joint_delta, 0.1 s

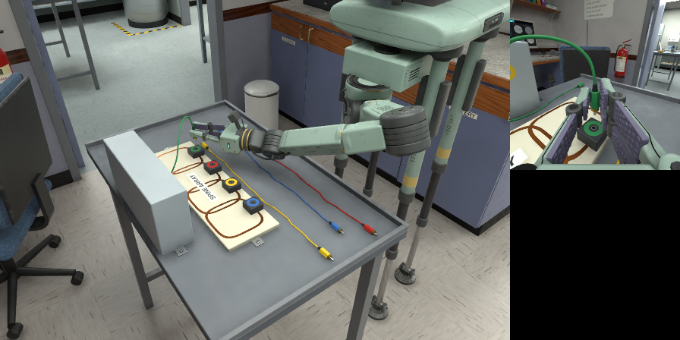R joints -52 113 103 140 41 -31 36, 639 -296 937, 45 -89 -3, -89 -45 3, 13. Torso joints 545. Base. Camera 1191 581 1531, -54 -61 -59, -74 67 -2

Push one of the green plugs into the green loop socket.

R532499530516455415572487 B500500500
